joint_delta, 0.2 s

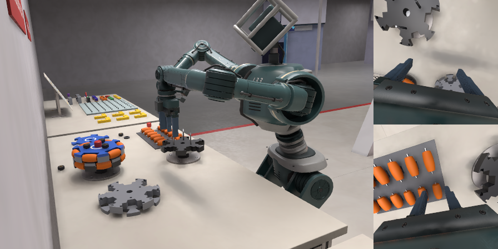R joints -42 133 26 109 116 -60 24, 427 -304 84, -1 0 -100, -22 97 1, 42. L joints 105 18 -93 89 -76 91 -93, 459 30 168, 1 0 -100, -27 96 -1, 110. Torso joints 358. Base. Camera 587 1139 480, -17 -95 -26, -98 19 -4

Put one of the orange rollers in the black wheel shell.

R426536525452498538484500 L498558499484491517428500 B500500500
